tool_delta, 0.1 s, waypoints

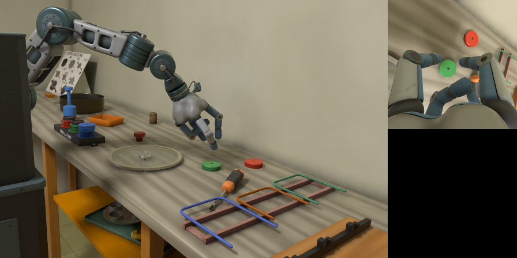R 53 285 1000, 52 84 17, 31 0 -95, 67, tips 0 -44 157, 33 0 157, 0 43 158, 24 0 98. Base. Camera 370, 1 24 97, 100 -4 0

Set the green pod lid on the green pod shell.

R487511538497501503499t500500500i500500501m500500500r500500500 B500500500
